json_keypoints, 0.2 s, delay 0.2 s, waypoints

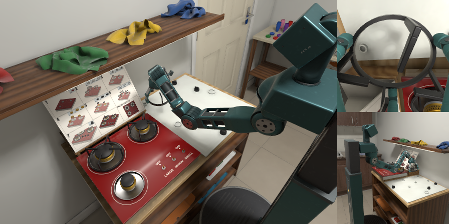R 662 6 146, 17 -12 -98, -74 63 -21, 129, tips 0 -74 153, 64 37 153, -62 36 153. Base. Camera -42 585 834, 55 -50 -67, -71 -70 -6
{"arm": {"points": [641.0, 20.7, 262.9, 717.4, -41.0, 161.2, 606.4, 53.8, 129.9], "thumb": [0.0, -73.8, 153.4], "index": [64.0, 37.0, 152.9], "middle": [-61.5, 35.5, 153.1]}, "base": [0.0, 0.0, 0.000]}

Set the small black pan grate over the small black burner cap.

{"arm": {"points": [574.1, 130.3, 320.7, 664.8, 91.4, 224.5, 547.8, 148.6, 186.7], "thumb": [0.0, -58.6, 155.2], "index": [41.0, 19.0, 154.9], "middle": [-40.0, 22.0, 155.0]}, "base": [0.4, 0.0, 0.001]}
